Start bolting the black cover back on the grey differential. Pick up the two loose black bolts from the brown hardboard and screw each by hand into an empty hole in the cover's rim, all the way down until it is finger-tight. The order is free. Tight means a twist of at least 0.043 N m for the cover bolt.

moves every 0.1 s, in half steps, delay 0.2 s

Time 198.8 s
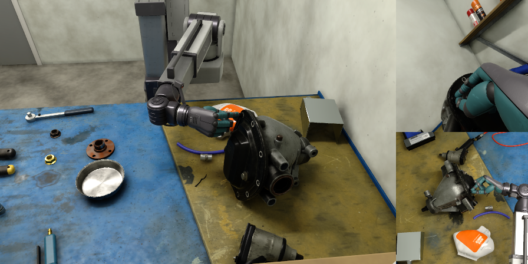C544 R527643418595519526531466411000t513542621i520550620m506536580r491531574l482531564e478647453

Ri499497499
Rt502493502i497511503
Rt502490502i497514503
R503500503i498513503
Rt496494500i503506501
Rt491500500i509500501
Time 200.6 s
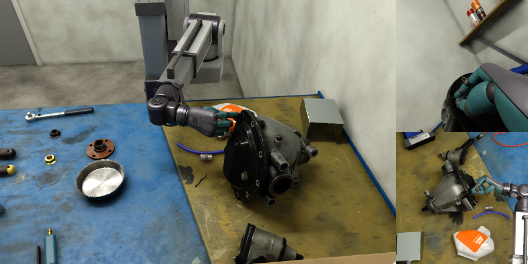C544 R527643418595519526531466411000t513542621i520550619m506536580r491531574l482531564e478647453

Rt507508496i498497499
hold
Rt503494501i497511502
Rt503491501i498513503
Rt503491501i498514503
Rt497494501i501507502
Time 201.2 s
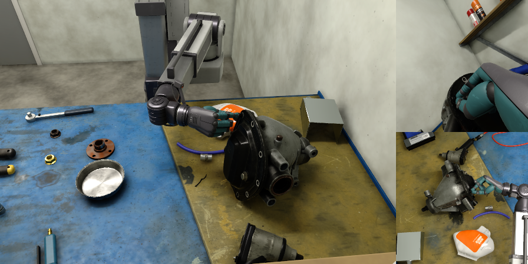C544 R527643418595518526531466411000t514539621i517554621m506535581r491531574l482531564e478647453

Rt492499501i506501501
Rt488503500i510497500
Rt489506500i510494499
Rt495507500i505493499
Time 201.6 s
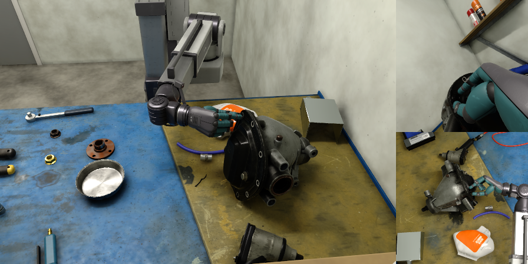C544 R527643418595518526531466411002t510532622i520564623m506535581r491531574l482531564e478647453

Rt503510499i499491498
Rt510513497i495488496
Rt511514496i495489496
Rt510508498i497495498
